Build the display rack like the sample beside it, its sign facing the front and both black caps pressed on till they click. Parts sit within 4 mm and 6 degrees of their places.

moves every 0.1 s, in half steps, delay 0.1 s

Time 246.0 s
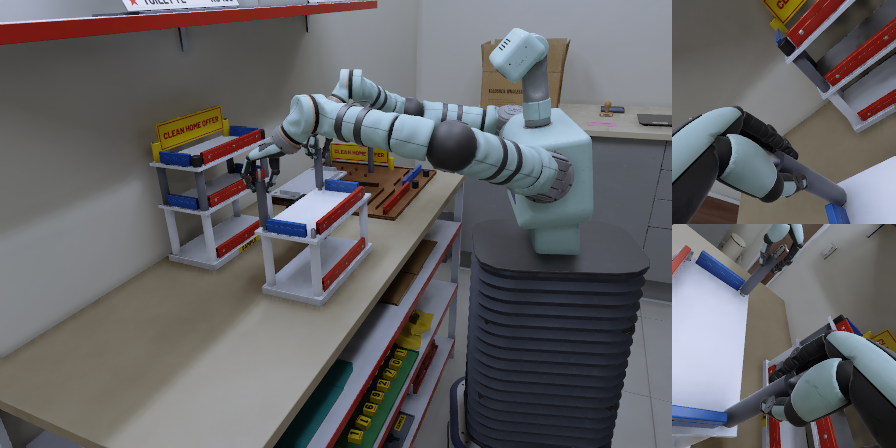C524 R482594567488599494419487443015t513525605i519551606m503553605e551584634 L453594508485599503597515481015t513475605i517449606m503447605e547564466

R504508501 L502506502
R504506501 L502506502
L505502503
hold
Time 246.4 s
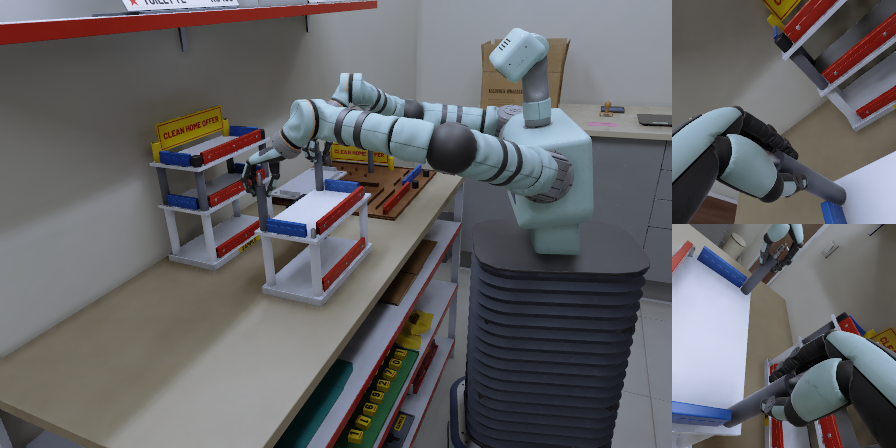C524 R482596567488599494419487444015t513525605i519551606m503553605e551585635 L453596508485599503597515481014t513475605i517449606m503447605e547564466

hold
R502500502
Rt501511497i498493498m501496499 Lt501489497i500507498m500504499
Rt500504499i499498499m500499499 Lt500496499i500502499m500501499
R502498502t500499500i500501500m500501500 Lt500501500i500499500m500499500
Rt500499500i501501500m500501500 L502496502t500502500i500499500m500499500
Rt500498500i501502500m500502500 L502496502t500502500i500498500m500498500
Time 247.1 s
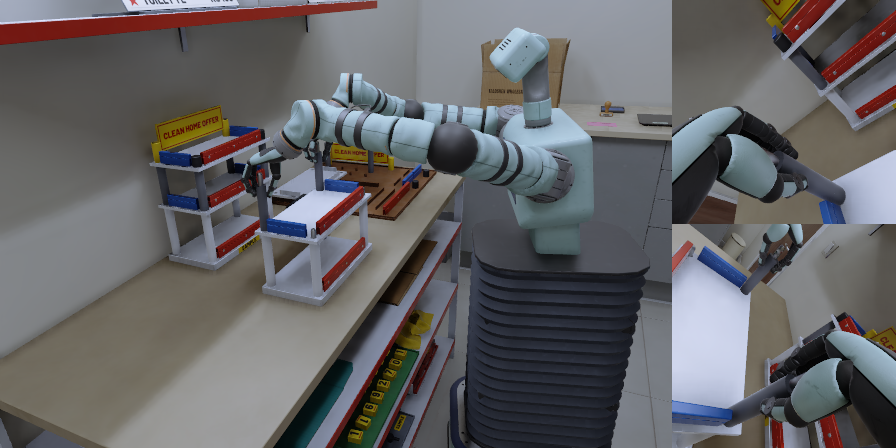C524 R482597567488599494419487444017t512524605i518552606m503554605e551585635 L453596508485599503597515481017t512476605i518448606m503445605e547565466

Rt500498500i500502500m500502500 Lt500502500i500498500m500498500
Rt500495500i500507500m500506500 Lt500505500i500493500m500494500
Rt501493500i499509500m500507500 Lt500506500i500491500m500493500
Rt501495500i499507500m500505500 Lm500495500
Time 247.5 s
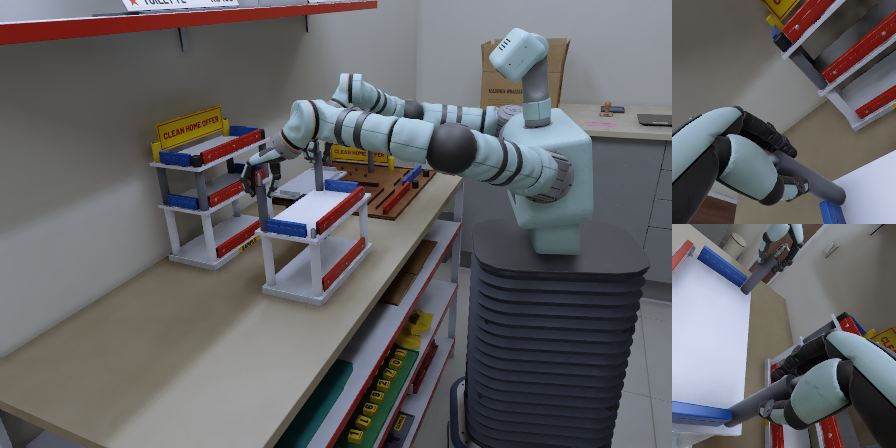C524 R482597567488599494419487443024t512521605i519556606m503558605e551585635 L453596508485599503597515481024t512479605i518444606m503442606e547565466

Li500496500
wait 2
Rm501500500
hold
R505492503 L502494502
R505476503 L502488502
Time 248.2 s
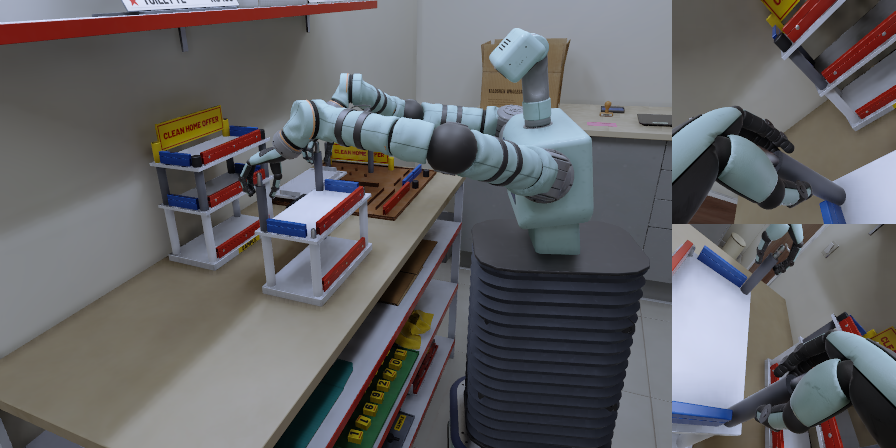C524 R482597567488599494419487444033t513517605i518562606m504562605e551585635 L453596508485599503597515481033t512483605i518438606m503438606e547564466

R503458504 L505480503
R503438514500502502500 L504468501
R502428532498506502500 L504456501
R500444563499510504500 L506448509500502500500e496482521
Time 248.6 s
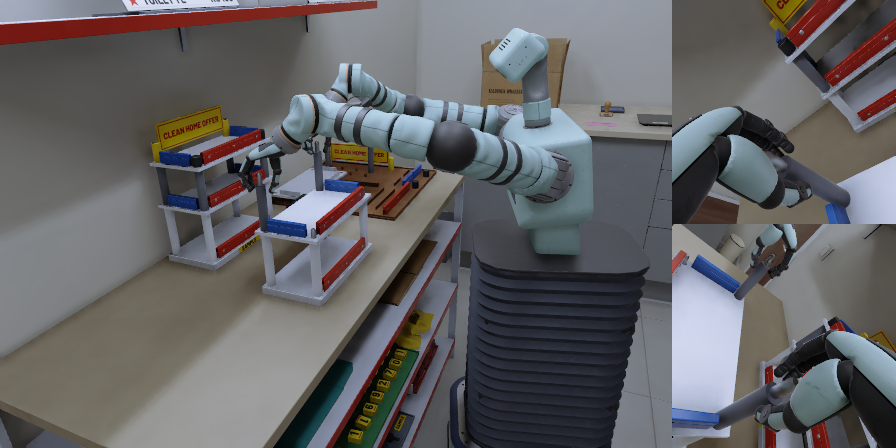C524 R482588568488599494418487444033t513517605i518562606m504562605e552580633 L453593508485599503597515481033t512483605i518438606m503438606e547563466

R496466588499514504500 L509448517500506500500
R494476601499516504500 L515464536500512500500
R496480600499514506500 L522486551500516500500
R496480598499514506500 L524496554500518502500
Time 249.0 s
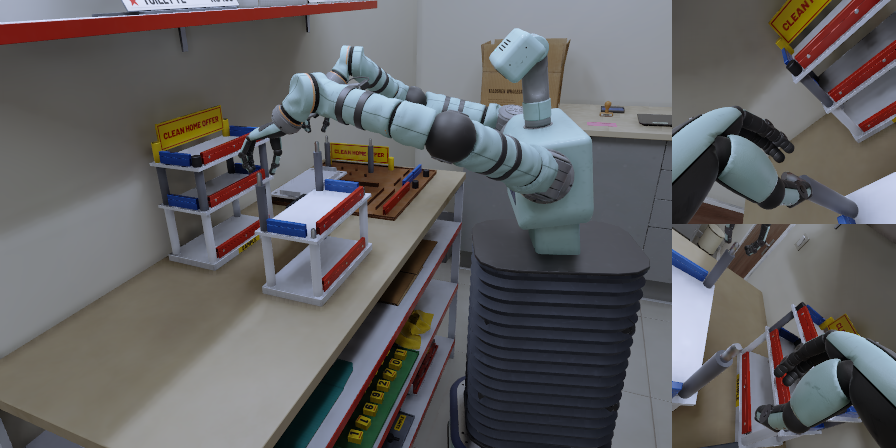C524 R481580586484599494414483452033t513517605i518562606m504562605e555577643 L455583512486599504596515476033t512483605i518438606m503438606e547560469

R496478596499516504500 L524498554500520502500
R496478596499516504500 L524498554500520500500
R496478598499516506500 L525498556500520500500
R494478601499516506500 L525500556500520500500
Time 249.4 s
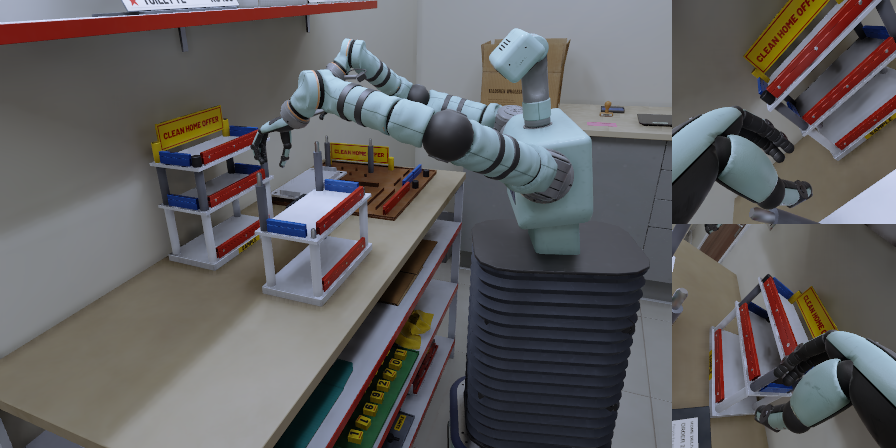C524 R479575607480598495410479463033t513517605i518562606m504562605e559577655 L459583524486599506591516462033t512483605i518438606m503438606e546560471

R494478599499514506500 L522500555502518500500
R495480594499514506500 L519498545502516500500e491498518
R496480586499514504500 L517496537500514502500
R498484567499512504500 L515498526500510502500
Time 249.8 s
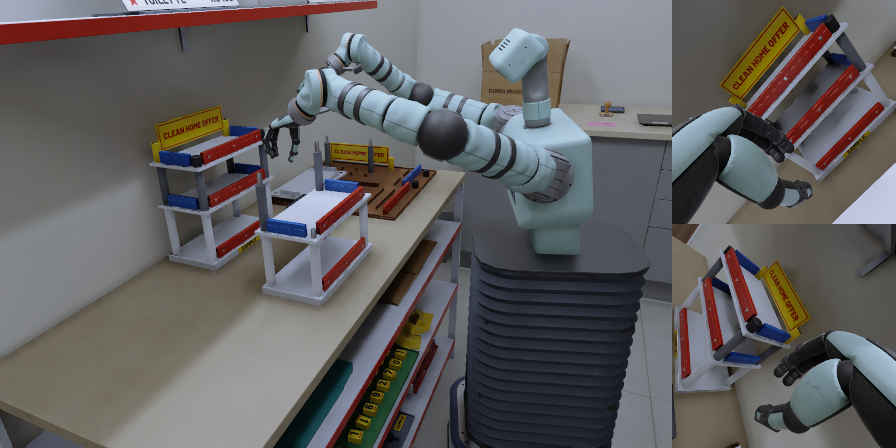C524 R477571629475597496407474473033t513517605i518562606m504562605e564577663 L464584536487599509585516450033t512483605i518438606m503438606e545560473

R500488543501508504500 L509498515502506500500
R502492520 L505498505
hold
hold
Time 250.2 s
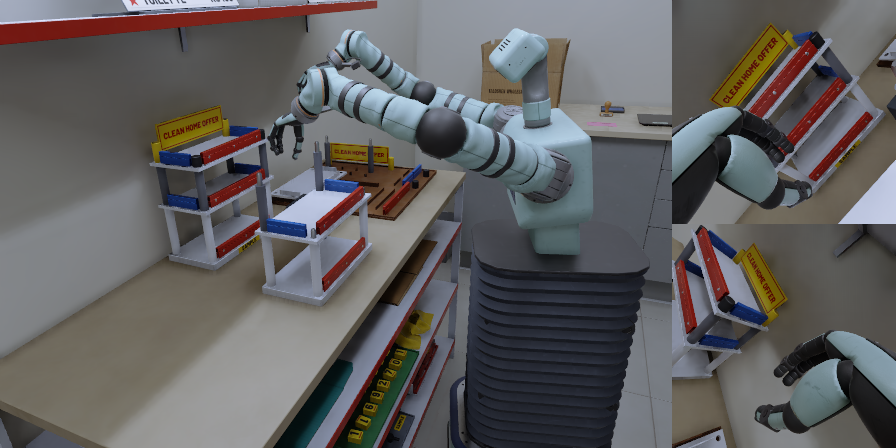C524 R476569640472596497406472479033t513517605i518562606m504562605e566576665 L465584540487599510582516446033t512483605i518438606m503438606e544560474

hold
R504498499
hold
hold
L502496498
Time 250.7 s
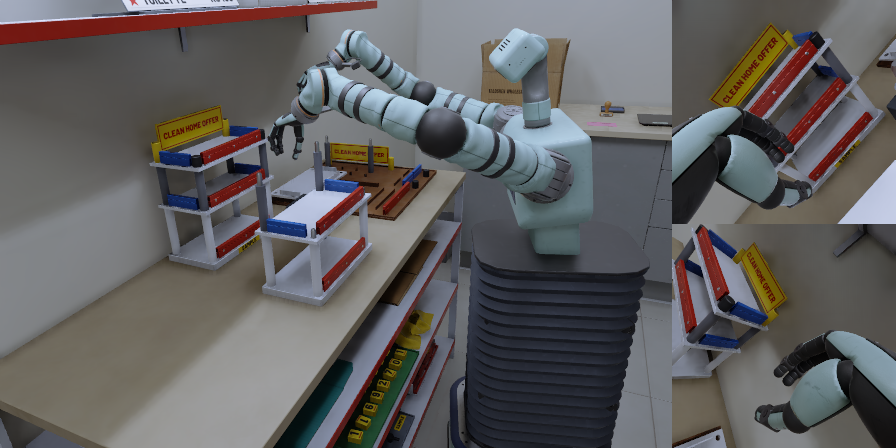C524 R476569640472596498406472479033t513517605i518562606m504562605e566577665 L465584540487599510582516446033t512483605i518438606m503438606e544560474

hold
hold
hold
B500497498
B501487490
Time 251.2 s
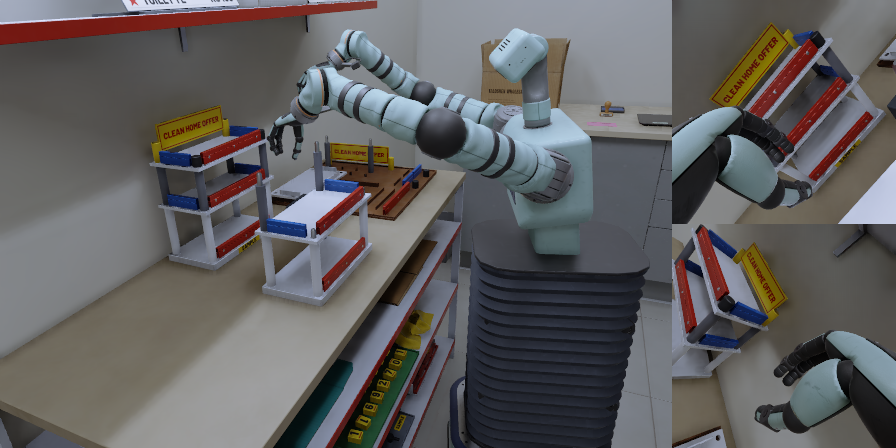C524 R476569640472596498406472479033t513517605i518562606m504562605e566577665 L465584540487599510582516446033t512483605i518438606m503438606e544560474

B502473480
B503460470
B503450462
B503444458
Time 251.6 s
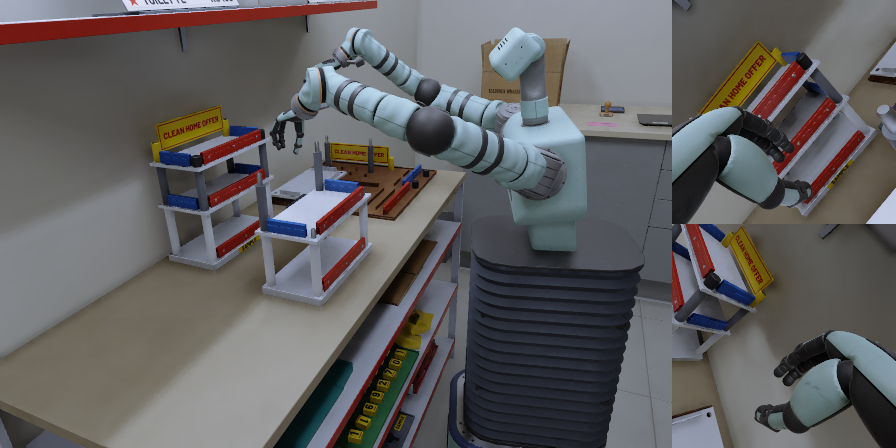C524 R482569658472596500405473484033t513517605i518562606m504562605e574577680 L465584558488599511579517441033t512483605i518438606m503438606e540560491

B503442457
L505496490 B503444458
B503449462
B503458468
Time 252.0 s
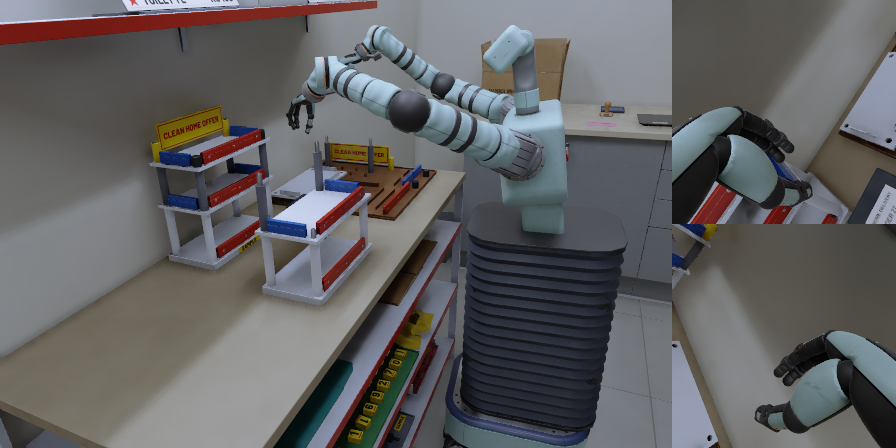C524 R501570705472596503404472497033t513517605i518562606m504562605e594577712 L471584608489599512571516431033t512483605i518438606m503438606e536560528

B502470477
B501484487
hold
hold
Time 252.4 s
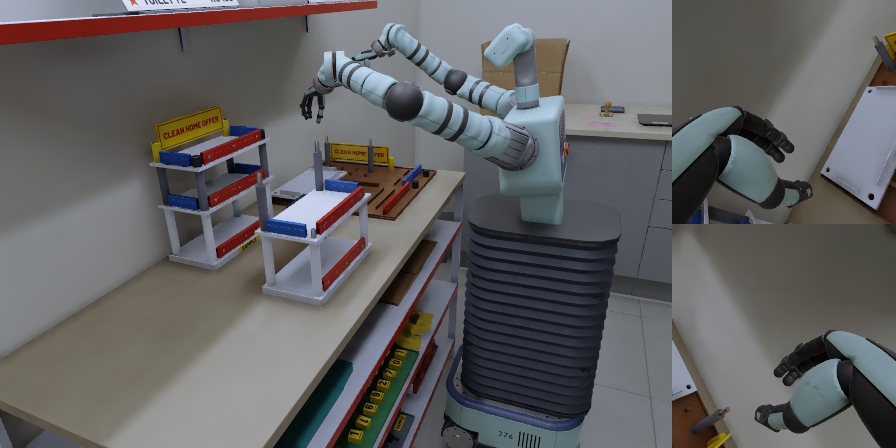C524 R514570729472596504404472504033t513517605i518562606m504562605e607576728 L478584635490599512566516426033t512483605i518438606m503438606e536560549

hold
hold
hold
hold
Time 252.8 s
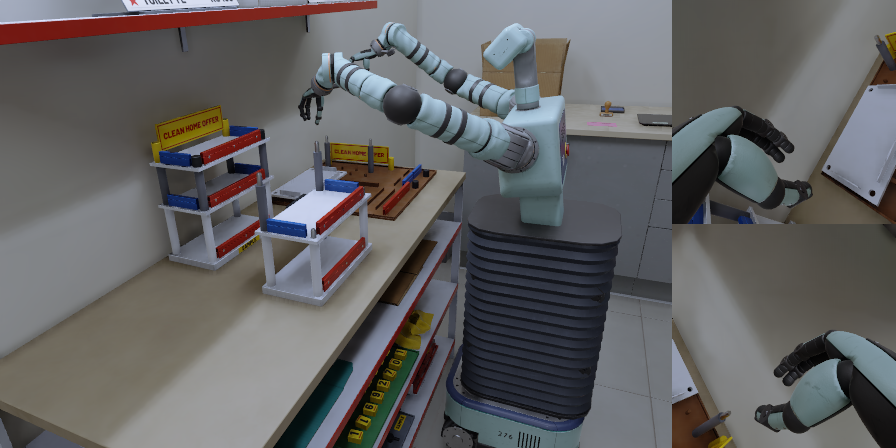C524 R513569726473596505404473504033t513517605i518562606m504562605e607577728 L476584632490599513566517426033t512483605i518438606m503438606e536560549

hold
hold
hold
L511504514500502500500
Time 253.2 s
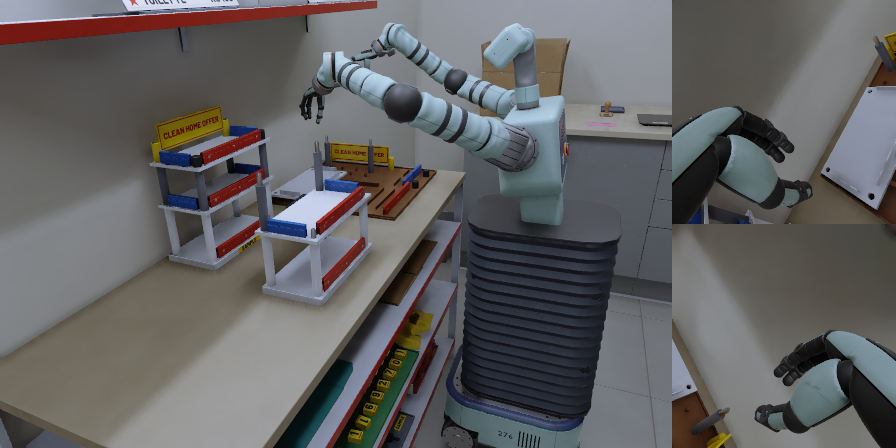C524 R514569727473596505404472504033t513517605i518562606m504562605e607577728 L477584633490599513566516426033t512483605i518438606m503438606e536560549

L524510537500504500500
L535518559500508500500
L544524572500510500500
L547526579501510502500
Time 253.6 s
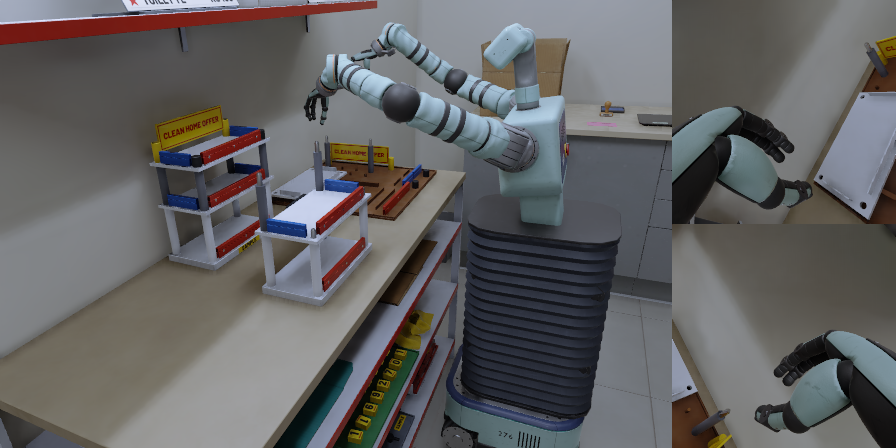C524 R513569727473596505404472504033t513517605i518562606m504562605e607577728 L481587640490599513563516424033t512483605i518438606m503438606e535560553

L548526581501510502500
L550528580500512500500e495504563
L550528580500512500500e497506563
L548526581501510502500e498512565
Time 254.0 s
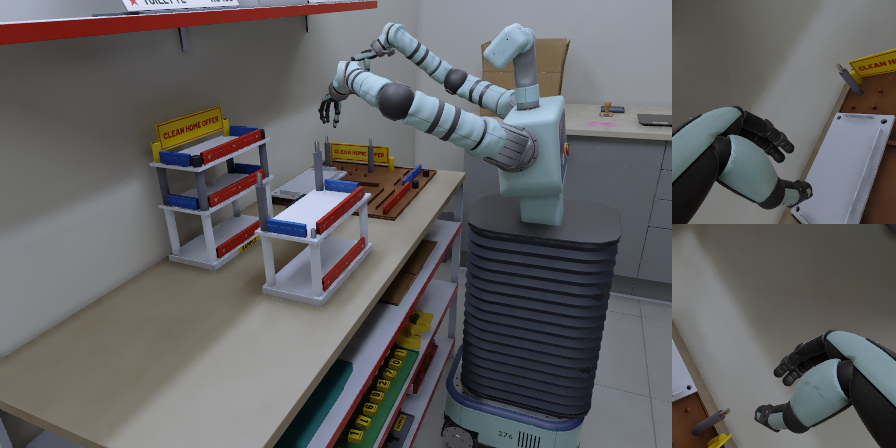C524 R513569727473596505404473504033t513517605i518562606m504562605e607577728 L491593659491599514557516419033t512483605i518438606m503438606e534561564

L548528581503510501500e501514566
L548528581502510499500e506512573
L550526580500510500500e508520572
L549526579501512502500e509526573
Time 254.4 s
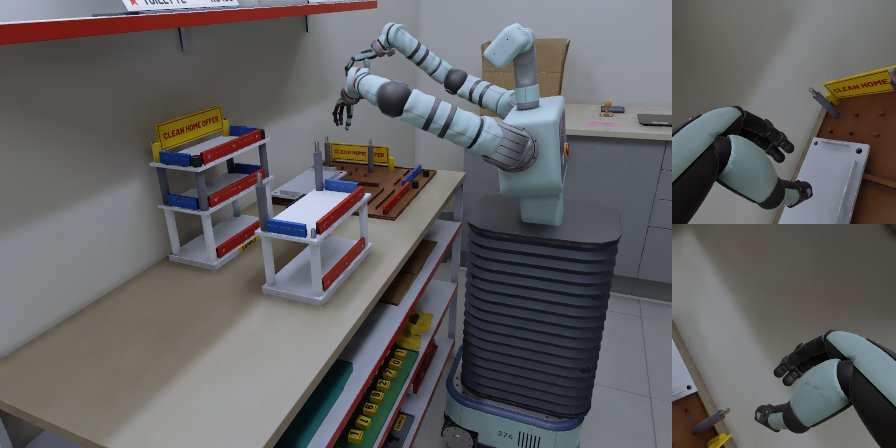C524 R513569727473596505404472504033t513517605i518562606m504562605e607577728 L501600677492599515550516415033t512483605i518438606m503438606e534562579

L547528579503512501500e514526575
L547528579503510501500
L549528579501510502500
L549528579501510502500
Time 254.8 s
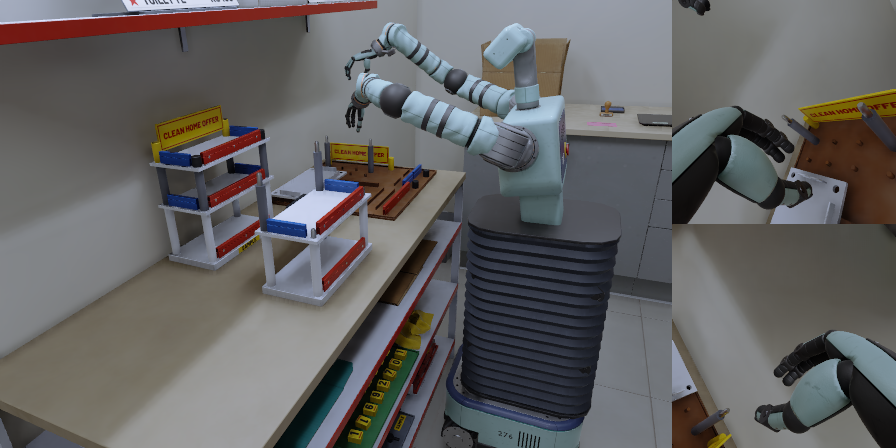C524 R514569727473596505404472504033t513517605i518562606m504562605e607576728 L512607696493599515543517411033t512483605i518438606m503438606e538567595

L547526579503510501500
L546526578503510501500
L542526569501510502500
L526528541
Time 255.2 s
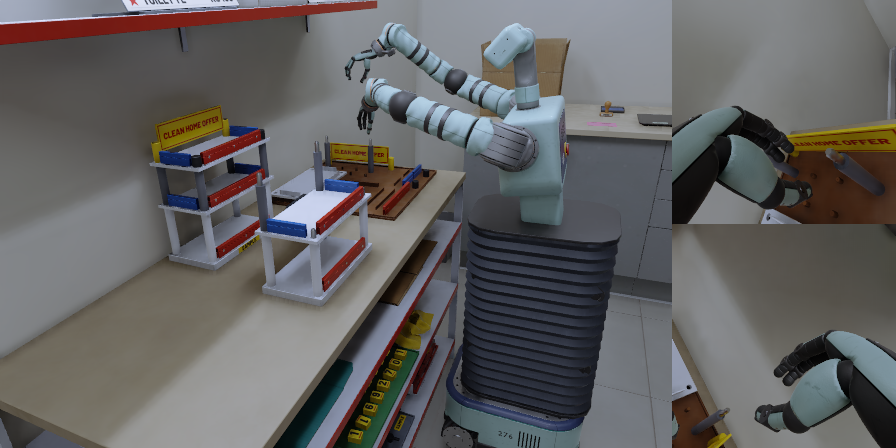C524 R514569727473596505404472504033t513517605i518562606m504562605e607576728 L522614715494599516535517408033t512483605i518438606m503438606e546575613

L511528513503502501500
L504516498
hold
L500496496500500500500
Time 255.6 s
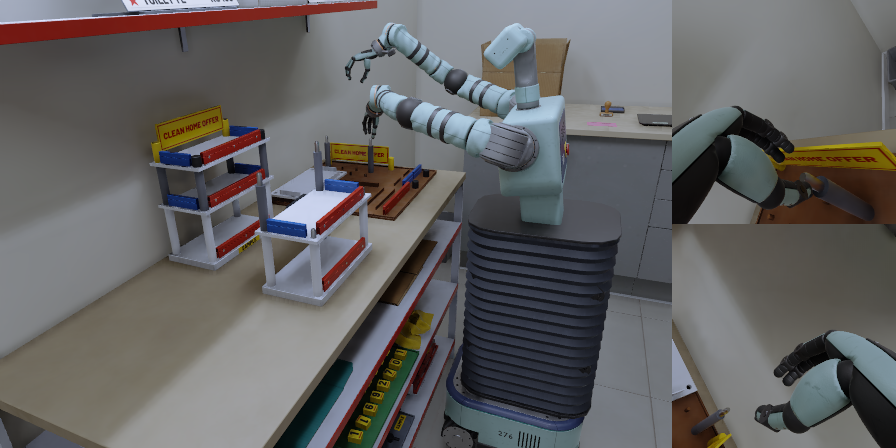C524 R514569727473596505404472504033t513517605i518562606m504562605e607576728 L526620721494598517532518407033t512483605i518438606m503438606e551581619

hold
hold
hold
hold
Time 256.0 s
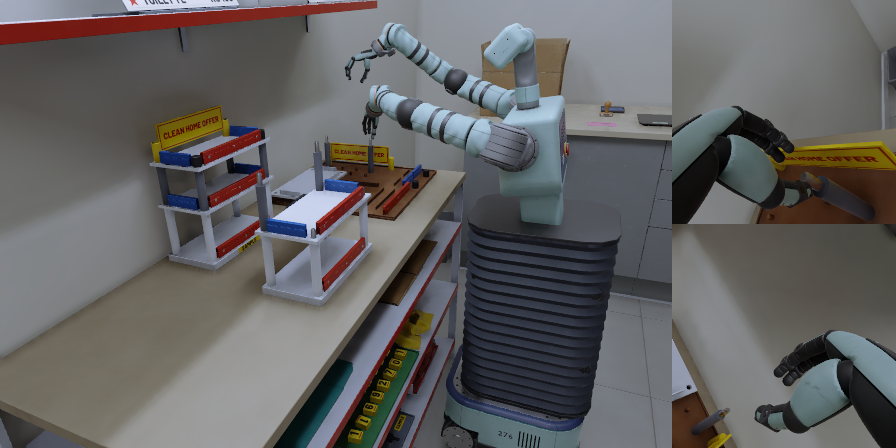C524 R514569727473596505404472504033t513517605i518562606m504562605e607576728 L526620721494598516532517407033t512483605i518438606m503438606e551581620

R499496494 L501496493
R499498494 L502496490
hold
hold
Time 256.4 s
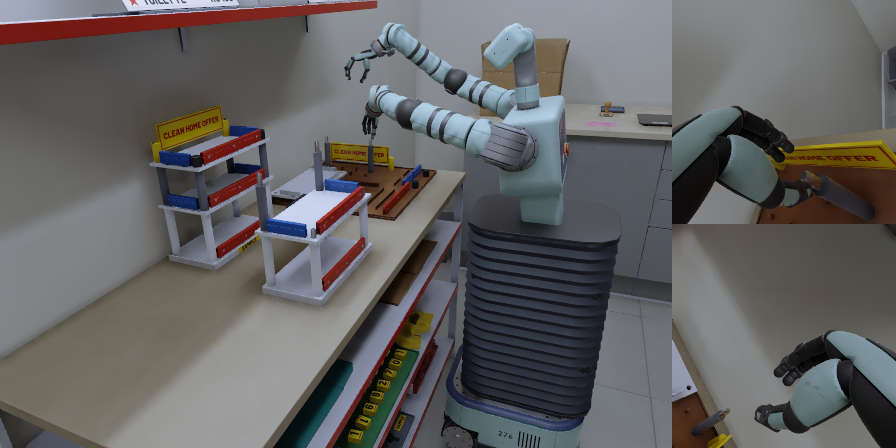C524 R513569727473596505404472504033t513517605i518562606m504562605e607576728 L525620720494598516532517407033t512483605i518438606m503438606e550581619

hold
L504516498
L504536498
R500496496 L503546496e501522506
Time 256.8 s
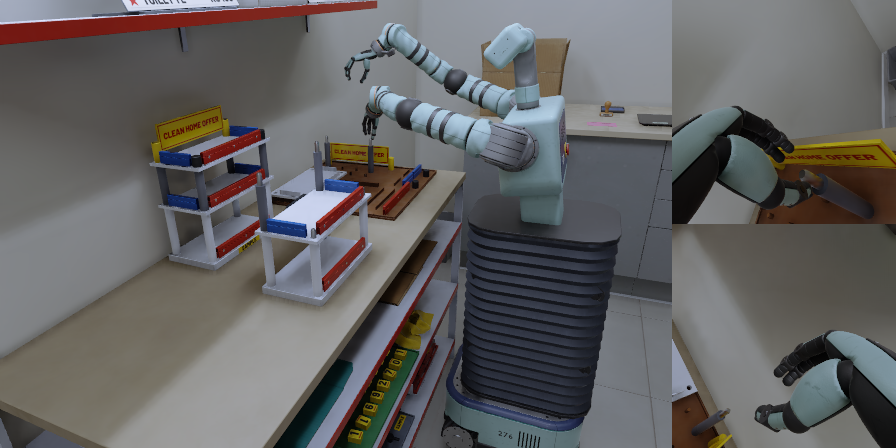C524 R513569727473596505404472504033t513517605i518562606m504562605e607577728 L526622721494598516532517407033t512483605i518438606m503438606e550582619

L503550496
L503546496
L504536494
L504518494
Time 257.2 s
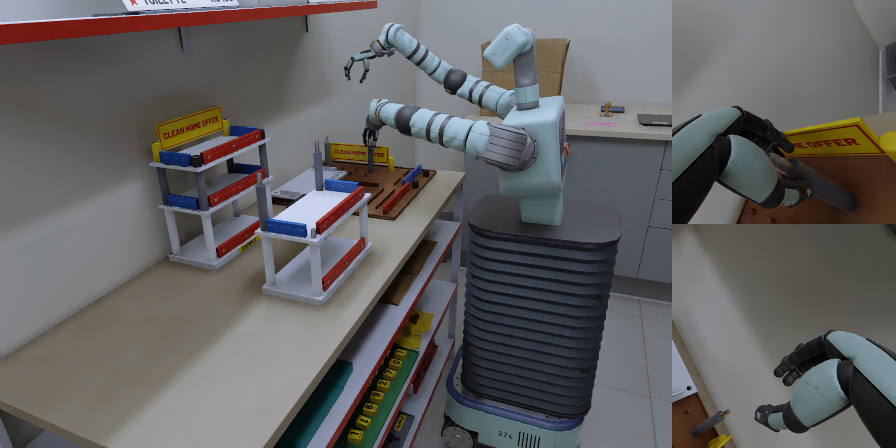C524 R513569727473596505404472504033t513517605i518562606m504562605e607577728 L526633721494598516532517407033t512483605i518438606m503438606e550587620

hold
hold
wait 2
Lt500495500i500505500m501504500
Lt500493500i500507500m501506500
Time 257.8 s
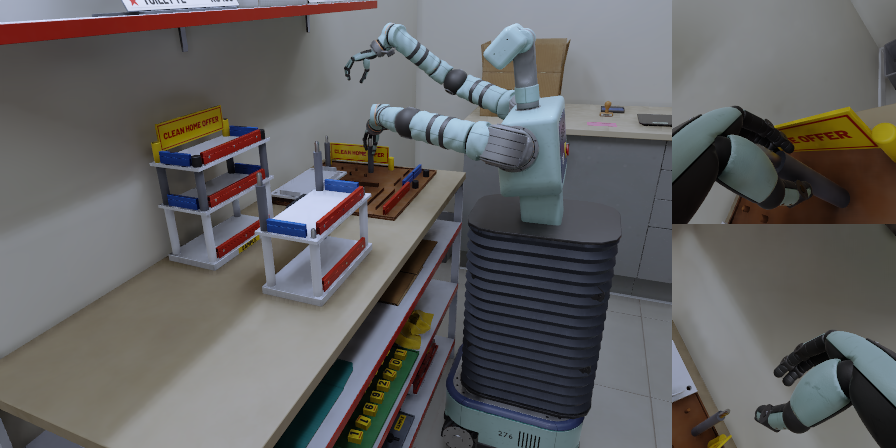C524 R513569727473596505404472504033t513517605i518562606m504562605e607577728 L526635721494598516532517407033t512483605i518438606m503438606e550588619

Li500508500
Lt500494500i500508500m500506500
Lt500495500i500508500m500506500
Lt500497500i500508500m500506500
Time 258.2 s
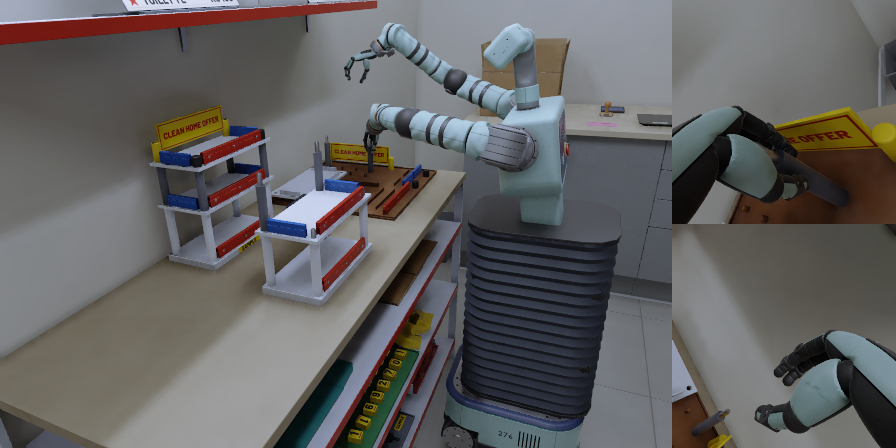C524 R513569727473596505404472504033t513517605i518562606m504562605e607577728 L526635721494598516532517407018t512476605i518447606m504445606e550588620

Lt501496499i500504499m500501499
Lt501490497i499506497m500501498
Lt502484495i499508496m500502498
Lt502484495i499509496m500504498
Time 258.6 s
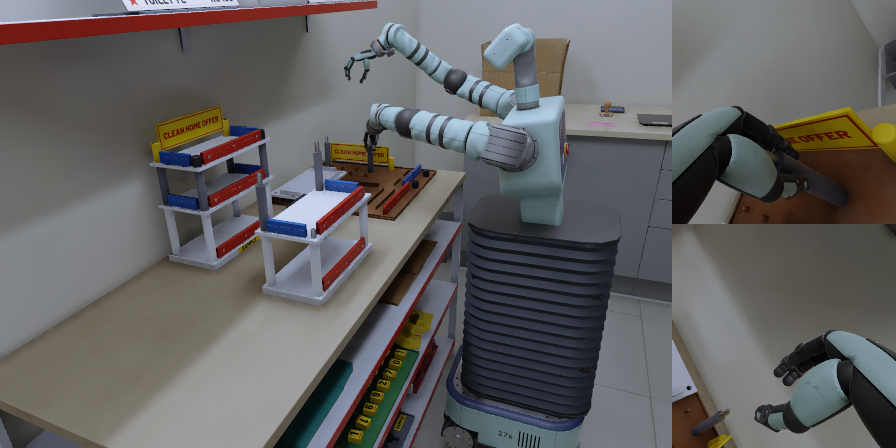C524 R513569727473596505404472504033t513517605i518562606m504562605e607577728 L526635721494598516532517407016t512476605i518449606m504446605e550588620

R501498497 L503492496i500510496m500505498
R494512501501504502500 L503474496
R482528504499508503500 L502452490t501486496
R469548510500512504500 L491438462500494500500i499509497m500506498
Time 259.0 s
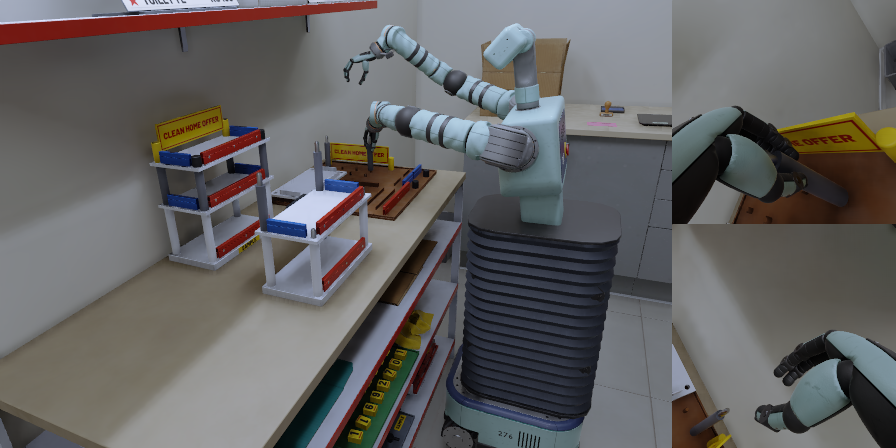C524 R512572728472596505404472506033t513517605i518562606m504562605e607577728 L526632721494598516532517407013t513474604i519450605m503446605e550587620

R459566515501516506500 L481434432500490500500
R451572514502518508500 L476436414502488499500e457430423
R451574514502518508500 L474438408500488500500e465436417
R455574517502520508500 L473438407499488498500e472446418
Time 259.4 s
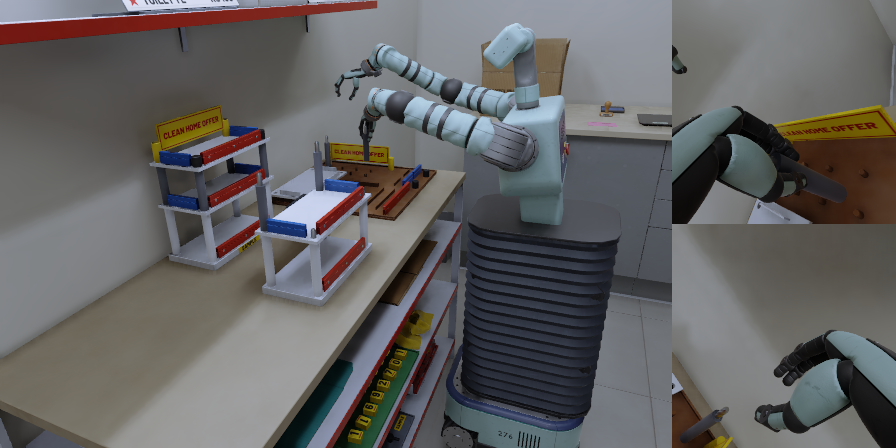C524 R502587732469595509407468518033t513517605i518562606m504562605e604585727 L521618707493598517539518410013t513474604i518451605m503446605e542573607

R454576520499520507500 L474440408499488498500e478454422
R451572519500518509500 L474438408497488499500e487454422
R453578518502518508500 L474442408497488499500
R455572517502518508500 L474440408499488498500
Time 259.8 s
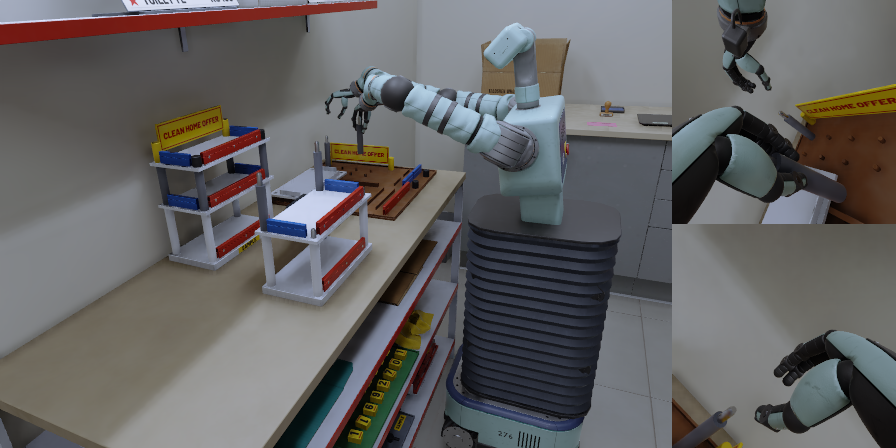C524 R490605737465593513412463531033t513517605i518562606m504562605e598593723 L515606687491598516547518414013t513474604i518451605m503446605e537561588

R459566515502518508500 L474438408500488500500
R477552507 L474438408500486500500
R494536501501504502500 L474440408499486498500
R504516498 L475438410497488499500e512480432
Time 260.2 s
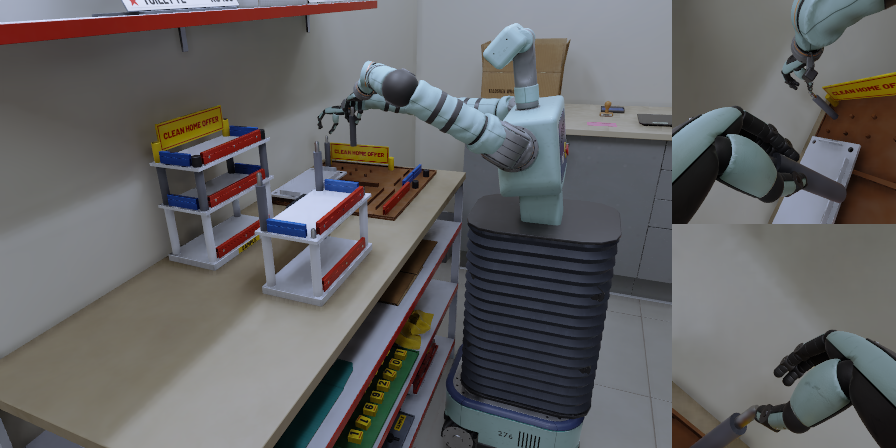C524 R483619740464592517417460539033t513517605i518562606m504562605e592598715 L508593667490598515556518419013t513474604i518451605m503446605e537554570

R506500499 L474440413498488501500e514482438
L475440415500488500500e513490440
L475444416499488498500e514492447
L480456434497490499500
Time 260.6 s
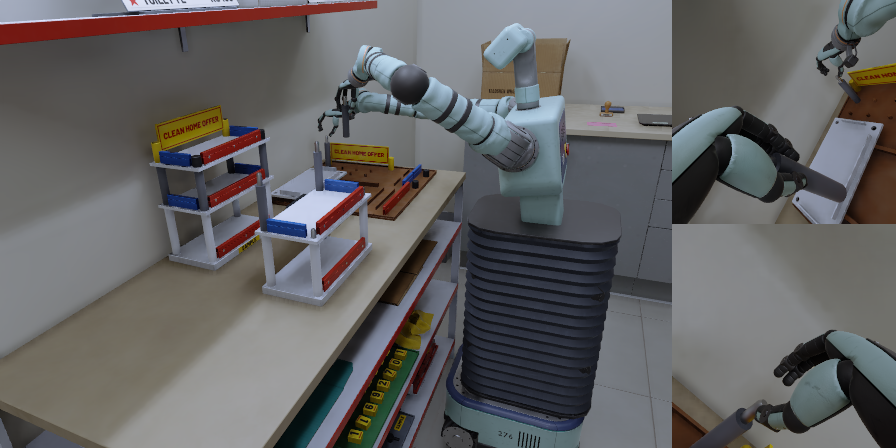C524 R483620740463591517418459540033t513517605i518562606m504562605e592599715 L502581648489598514563518424013t513474604i518451605m503446605e540550554

L488468457498494501500
L497484479
hold
L503496501
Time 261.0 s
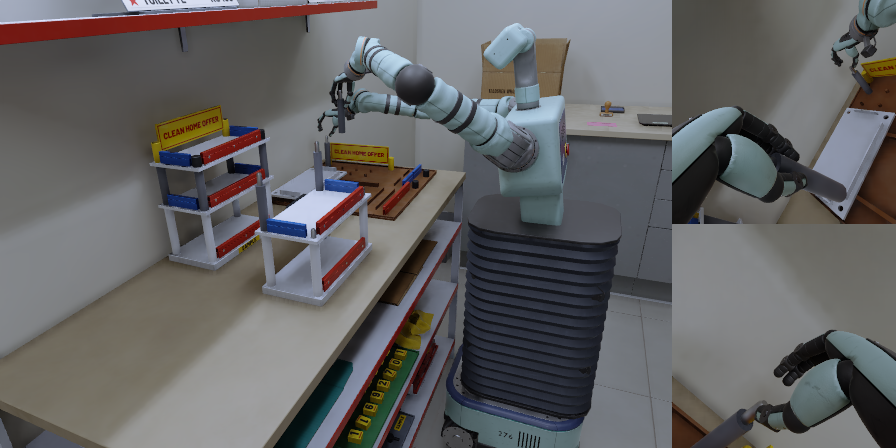C524 R483620740463591518418459540033t513517605i518562606m504562605e591599715 L500576640488598513565518426013t513474604i518451605m503446605e543549547

hold
hold
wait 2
R507496501 L504498503
hold
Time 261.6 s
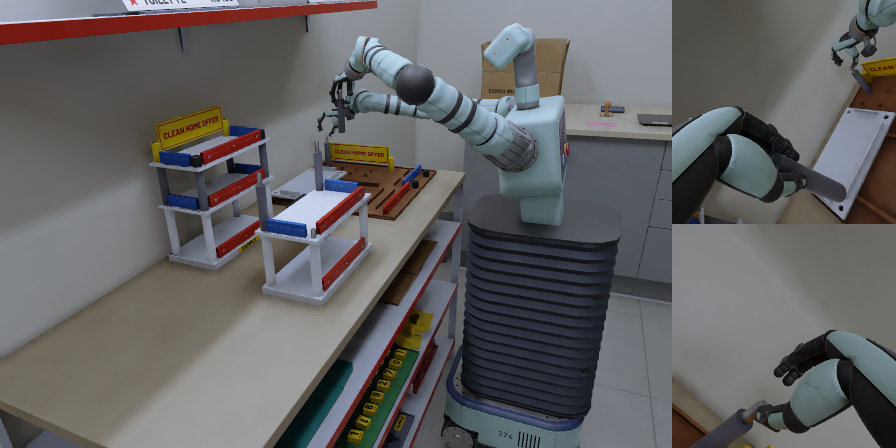C524 R483620740463591518418459540033t513517605i518562606m504562605e591599715 L500576640488598513565517426013t513474604i518451605m503446605e543549547

R506498499 L504496503
hold
hold
R507514497 Lt500486495i499507498m501506498
